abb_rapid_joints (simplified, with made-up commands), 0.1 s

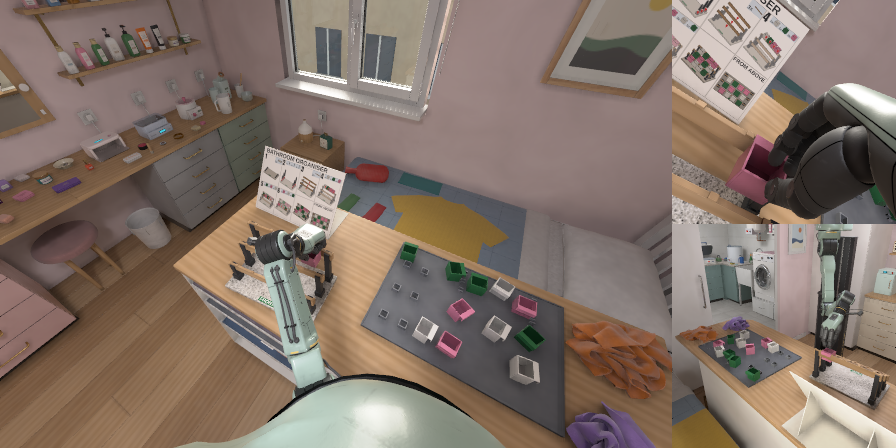R joints -42 15 111 -32 -92 39, 563 295 211, 13 0 -99, 98 -14 13, 14, tips 20 40 149, 31 72 150, 8 73 149, -13 49 79. Torso joints 773. Base. Camera 105 29 904, 64 24 -73, 35 -94 0
MoveAbsJ [-41.8,14.9,110.8,-31.9,-92.2,38.9], v10, fine, tool0;
g_MoveTo 13.7;
Set_thumb [19.7,39.9,148.9];
Set_index [30.6,72.2,149.9];
Set_middle [8.4,73.2,149.4];
Set_ring [-13.4,48.6,78.9];
Set_torso [773.3];
Set_base [0.0,0.0,0.0];

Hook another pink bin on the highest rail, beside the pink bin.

MoveAbsJ [-40.2,14.5,114.3,-34.7,-97.4,40.4], v300, fine, tool0;
g_MoveTo 13.2;
Set_thumb [19.1,39.8,148.2];
Set_index [30.6,72.3,149.9];
Set_middle [8.4,73.3,149.4];
Set_ring [-13.5,48.5,79.5];
